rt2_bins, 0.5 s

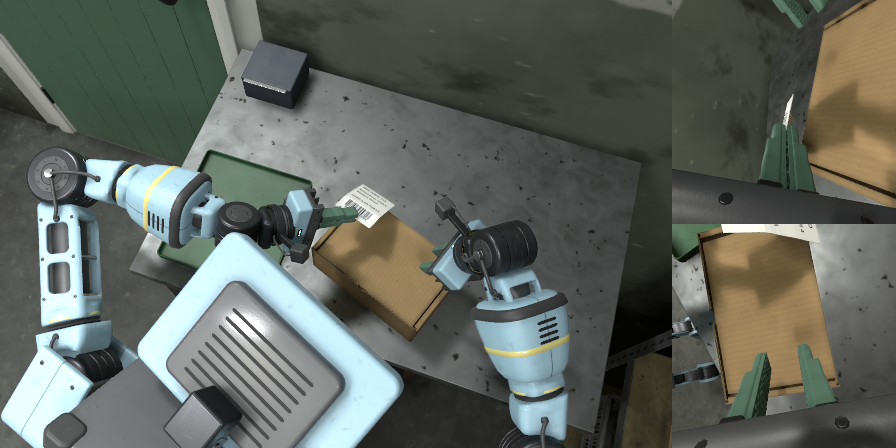R 583 -109 178, 0 40 -91, 100 -6 -2, 28. L 566 58 191, 74 -56 -36, -43 2 -90, 0. Base. Camera 209 -174 1161, 31 23 -92, 57 -82 -1

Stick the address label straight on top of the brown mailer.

0 128 128 128 128 128 128 191 102 72 124 128 128 117 255 128 128 128
